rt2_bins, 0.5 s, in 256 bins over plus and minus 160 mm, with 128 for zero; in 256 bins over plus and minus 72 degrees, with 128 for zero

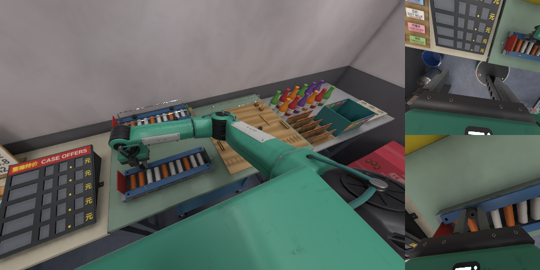R 505 122 897, 0 -1 -100, -16 -99 1, 23. L 352 414 1173, 0 0 -100, 0 -100 0, 110. Base. Head -22 50. Camera 126 -26 1475, 59 -24 -77, -37 -93 0

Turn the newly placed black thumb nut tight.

0 128 128 128 128 127 23 221 128 128 128 128 128 128 0 128 128 128 128 128
